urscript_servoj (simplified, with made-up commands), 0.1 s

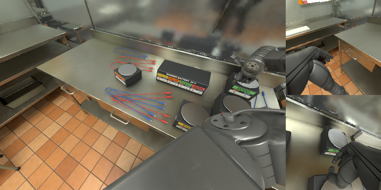R joints 44 129 -75 110 72 -53 97, 212 -668 163, 9 7 -99, -7 -99 -7, 2, tips 15 29 90, 15 51 92, 5 37 62, -8 34 56, -18 33 50. L joints 116 80 -120 103 85 -36 57, 561 360 211, 20 -50 -84, -94 -34 -3, 81, tips 13 10 103, 18 -89 104, 3 -90 105, -11 -90 102, -24 -88 86. Torso joints 791. Base. Head -30 51. Camera 117 -39 555, 54 -32 -78, -51 -86 0
right: servoj([0.7688, 2.2526, -1.3085, 1.9192, 1.2502, -0.9200, 1.6957])
right: rq_move(249)
right: set_thumb([0.015, 0.029, 0.090])
right: set_index([0.015, 0.051, 0.092])
right: set_middle([0.005, 0.037, 0.062])
right: set_ring([-0.008, 0.034, 0.056])
right: set_little([-0.018, 0.033, 0.050])
left: servoj([2.0244, 1.3899, -2.0860, 1.7942, 1.4889, -0.6354, 0.9908])
left: rq_move(0)
left: set_thumb([0.013, 0.010, 0.103])
left: set_index([0.018, -0.089, 0.104])
left: set_middle([0.003, -0.090, 0.105])
left: set_ring([-0.011, -0.090, 0.102])
left: set_little([-0.024, -0.088, 0.086])
set_torso([0.791])
set_base([0.000, 0.000, 0.0000])
set_head([-0.5302, 0.8941])

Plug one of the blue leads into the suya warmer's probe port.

right: servoj([0.7800, 2.2312, -1.3727, 1.7796, 1.2305, -0.9708, 1.9644])
right: rq_move(248)
right: set_thumb([0.015, 0.028, 0.091])
right: set_ring([-0.009, 0.034, 0.055])
right: set_little([-0.017, 0.032, 0.050])
left: servoj([2.0239, 1.3885, -2.0861, 1.7931, 1.4887, -0.6352, 0.9913])
set_base([0.000, 0.000, 0.0002])
